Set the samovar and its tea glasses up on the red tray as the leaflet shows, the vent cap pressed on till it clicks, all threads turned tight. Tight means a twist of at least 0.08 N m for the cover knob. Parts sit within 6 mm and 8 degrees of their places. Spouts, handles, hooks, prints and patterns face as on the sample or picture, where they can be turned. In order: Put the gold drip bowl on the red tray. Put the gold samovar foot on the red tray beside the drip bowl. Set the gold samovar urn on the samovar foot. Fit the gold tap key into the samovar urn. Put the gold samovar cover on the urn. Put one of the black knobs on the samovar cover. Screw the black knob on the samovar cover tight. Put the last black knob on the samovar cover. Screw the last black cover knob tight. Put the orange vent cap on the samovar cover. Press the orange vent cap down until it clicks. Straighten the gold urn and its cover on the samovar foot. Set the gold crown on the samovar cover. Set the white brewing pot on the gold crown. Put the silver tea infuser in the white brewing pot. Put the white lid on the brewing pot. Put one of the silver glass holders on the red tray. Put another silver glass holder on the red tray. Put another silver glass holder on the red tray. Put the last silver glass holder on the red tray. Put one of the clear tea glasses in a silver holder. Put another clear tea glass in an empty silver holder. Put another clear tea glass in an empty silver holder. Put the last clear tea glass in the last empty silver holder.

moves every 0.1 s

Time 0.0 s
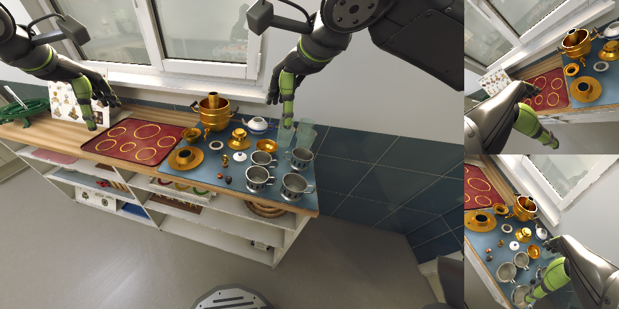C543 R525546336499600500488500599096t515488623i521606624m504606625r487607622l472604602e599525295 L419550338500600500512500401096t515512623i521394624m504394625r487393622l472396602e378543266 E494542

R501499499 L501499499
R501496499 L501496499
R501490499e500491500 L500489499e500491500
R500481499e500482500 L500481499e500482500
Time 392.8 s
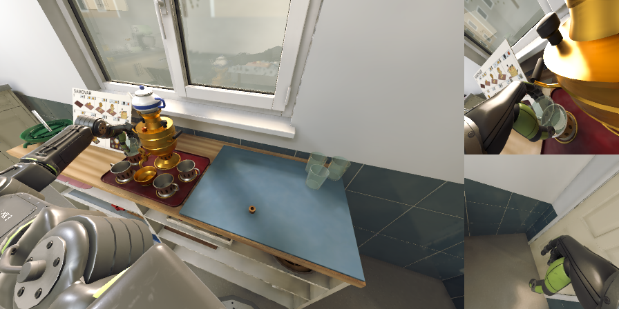C541 R636565228500600500591500542038t515510624i515584625m506543574r490540566l478539560e612558152 L377614399496598518519519404062t515492624i524416625m507416625r490457556l478459551e386572291 E537540

L501508500e501504500
L501504500
L501501500t503469496i498514499
hold
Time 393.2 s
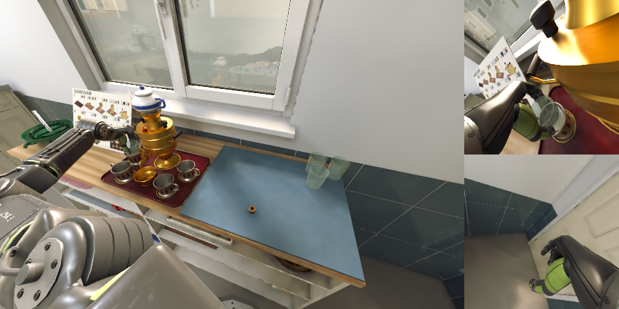C541 R636565228500600500591500542038t515510624i515584625m506543574r490540566l478539560e612558152 L377616399496598519519519404062t515492624i524416625m506416625r490457556l478459551e386574291 E537540

hold
Lt501484499i499507500m500507499
Lt499500500i500501500m500501500
Lt499502500i500498500m500498500
L502497500t500504500i500496500m500496500
L502488500t500509499i500490500m500490500r500501502l500501501
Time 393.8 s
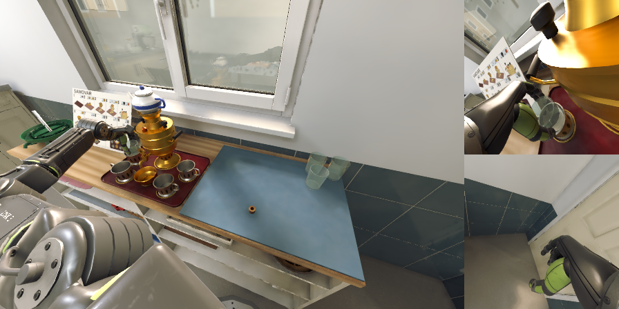C541 R636565228500600500591500542038t515510624i515584625m506543574r490540566l478539560e612558152 L377615399496598518519519404070t515496624i524412625m506412625r490457556l478459551e386574291 E537540

L501477501t500514499i500489500m500485500r500504503l500502505
L502461501t500509500i500491500m500490500r500501505l500501504
L502447500499501500500i500495500r500501503e502495507
L503439497t500499500r500499505l501501504
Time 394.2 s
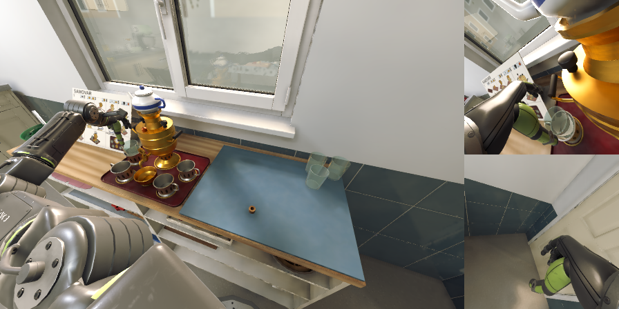C541 R636565228500600500591500542038t515510624i515584625m506543574r490540566l478539560e612558153 L378597398497598518519518403092t515508624i524401625m506400625r490459561l478460555e386571292 E537540

L505437495500502500500t500499500i500499500l501501504
L509437490499504500500t500499500r500499503l501501504
L512439484499506500500r500500502
L516444476499509500500l500500501
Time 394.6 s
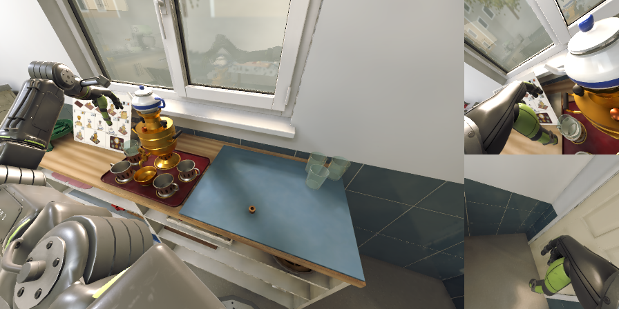C541 R636565228500600500591500542038t515510624i515584625m506543574r490540566l478539560e612558153 L381571393498598518512518402091t515506624i524400625m506400625r490459565l479461560e387567296 E537540

L521449469498510500500e503497507
L525458461498511500500r500501501e502502504
L529467455498512500500
L533479450498512500500
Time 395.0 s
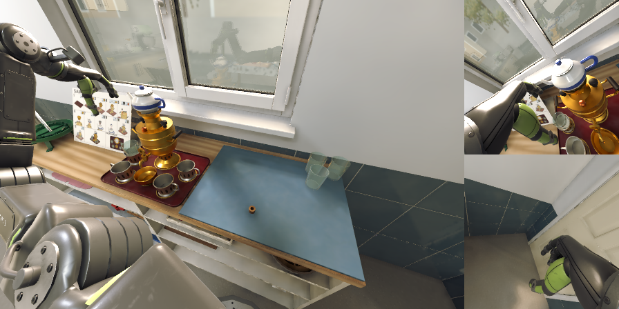C541 R636565228500600500591500542038t515510624i515584625m506543574r490540566l478539560e612558153 L392554375500599516495516401091t515506624i524400625m506400625r490460566l479461560e387567297 E537540

L536488449498511500500
L540494451498511500500
L545498454497512500500e492500479
L551503461497512500500e489490472
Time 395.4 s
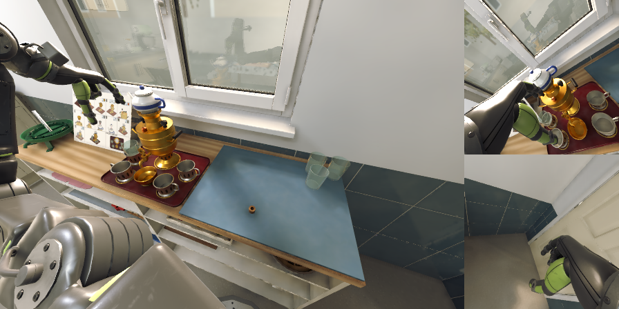C541 R636565228500600500591500542038t515510624i515584625m506543574r490540566l478539560e612558153 L410552355501599514479514403091t515506624i524400625m506400625r490460566l479461560e385570290 E537540

L556506468497512499500e491488477
L561510477497512499500e497493494
L564514485497512499500e502496509
L564517494498512499500
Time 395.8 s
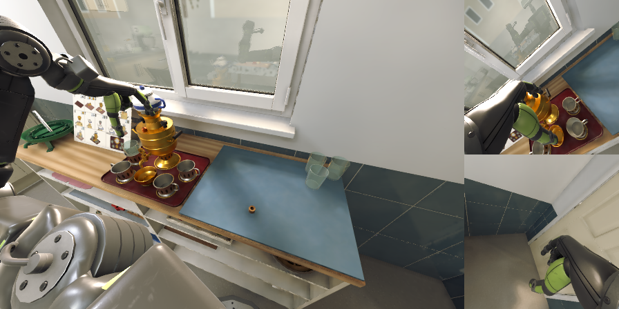C540 R636565228500600500591500542038t515510624i515584625m506543574r490540566l478539560e612558153 L435557346503599511462511408091t515506624i524400625m506400625r490460566l479461560e383566286 E537540

L564519500498512500500
L563520504498511500500
L563521505498511500500
L563521506498512499500
